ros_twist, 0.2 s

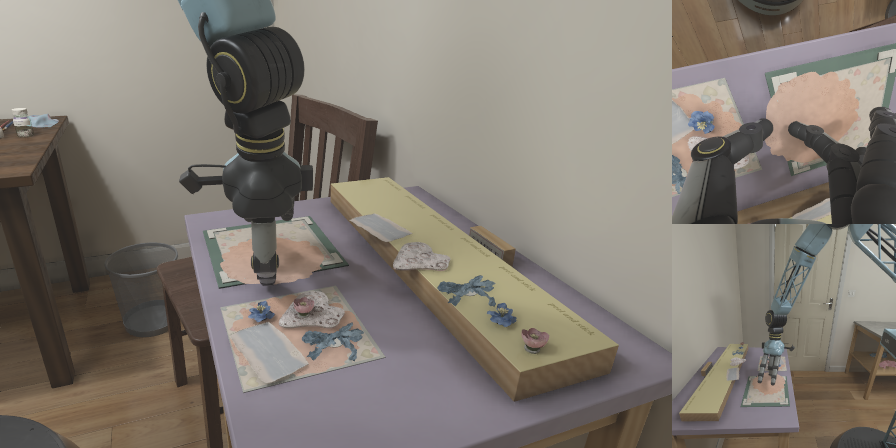R 675 -15 31, -1 18 -98, 0 98 18, 20, tips 0 -27 174, 30 114 166, 0 16 175, -30 114 165. Base. Camera 708 -638 373, 10 90 -42, 99 -10 1

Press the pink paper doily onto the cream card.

twist: {linear: {x: -0.001, y: -0.004, z: -0.001}, angular: {x: -0.10, y: 0.00, z: 0.04}}
gripper: {position: 0.016}
thumb: {thumb_x: 0.000, thumb_y: 0.010, thumb_z: -0.007}
index: {index_x: 0.000, index_y: -0.031, index_z: 0.019}
middle: {middle_x: 0.000, middle_y: -0.011, middle_z: -0.006}
ring: {ring_x: 0.000, ring_y: -0.035, ring_z: 0.022}
cmd_vel: {linear: {x: 0.000, y: 0.000}, angular: {z: 0.00}}
